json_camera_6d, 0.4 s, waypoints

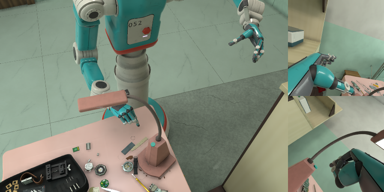R -21 86 767, 57 81 11, 40 -15 -91, 0, tips 14 29 53, 11 31 82, 4 28 49, -7 26 43, -15 25 39. L 274 -128 706, -71 69 -16, -66 -56 51, 63, tips 10 8 81, 14 -69 82, 3 -70 83, -8 -70 80, -19 -69 68. Camera 807, 1 -64 -77
{"right": {"position": [-0.021, 0.086, 0.767], "rotation": [0.718, -0.564, 0.409, 0.396, -0.152, -0.906], "gripper": 0.000, "thumb": [0.014, 0.029, 0.053], "index": [0.011, 0.031, 0.082], "middle": [0.004, 0.028, 0.049], "ring": [-0.007, 0.026, 0.043], "little": [-0.015, 0.025, 0.039]}, "left": {"position": [0.274, -0.128, 0.706], "rotation": [-0.261, -0.463, -0.847, -0.656, -0.559, 0.507], "gripper": 0.063, "thumb": [0.010, 0.008, 0.081], "index": [0.014, -0.069, 0.082], "middle": [0.003, -0.070, 0.083], "ring": [-0.008, -0.070, 0.080], "little": [-0.019, -0.069, 0.068]}}

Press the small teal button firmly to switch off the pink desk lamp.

{"right": {"position": [-0.005, 0.098, 0.761], "rotation": [0.701, -0.543, 0.462, 0.437, -0.185, -0.880], "gripper": 0.000, "thumb": [0.014, 0.029, 0.053], "index": [0.011, 0.032, 0.082], "middle": [0.004, 0.029, 0.050], "ring": [-0.007, 0.026, 0.043], "little": [-0.015, 0.025, 0.039]}, "left": {"position": [0.274, -0.128, 0.706], "rotation": [-0.262, -0.463, -0.847, -0.656, -0.558, 0.508], "gripper": 0.063, "thumb": [0.010, 0.008, 0.081], "index": [0.014, -0.069, 0.082], "middle": [0.003, -0.070, 0.083], "ring": [-0.008, -0.070, 0.080], "little": [-0.019, -0.069, 0.068]}}
